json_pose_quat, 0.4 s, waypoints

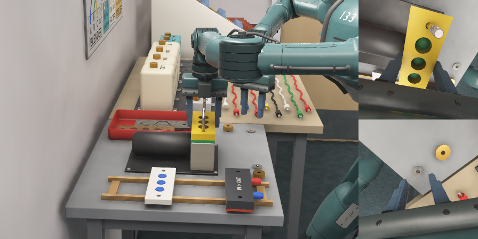R 288 -256 61, 0 0 -100, 86 -51 0, 40. L 428 -42 106, 0 0 -100, -100 0 0, 57. Base. Camera 432 1359 626, 4 -94 -35, -100 -5 1
{"right": {"position": [0.288, -0.256, 0.061], "rotation": [0.000, -0.869, -0.494, 0.000], "gripper": 0.040}, "left": {"position": [0.428, -0.042, 0.106], "rotation": [0.001, -0.707, 0.707, -0.001], "gripper": 0.057}, "base": [0.000, 0.000, 0.000]}

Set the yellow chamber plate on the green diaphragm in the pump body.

{"left": {"position": [0.428, -0.042, 0.105], "rotation": [0.000, -0.706, 0.708, -0.002], "gripper": 0.074}}
